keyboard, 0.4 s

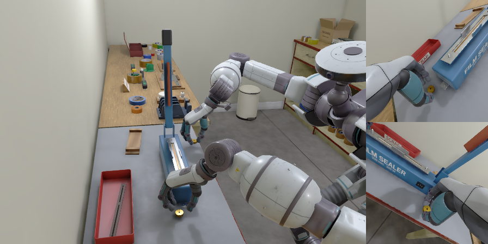R 71 670 1170, 1 100 -1, -98 1 -19, 15, tips 21 40 153, 34 75 154, 9 77 154. L 12 660 734, 0 100 1, 98 0 -20, 36, tips 21 -30 153, 33 -86 154, 9 -86 155. Base. Camera 708, 1 45 89, 100 -3 0

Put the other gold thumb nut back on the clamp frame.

R> x15 L> a2 f19 w1 x12 thumb 0 -8 0 index 0 6 0 middle 0 6 0
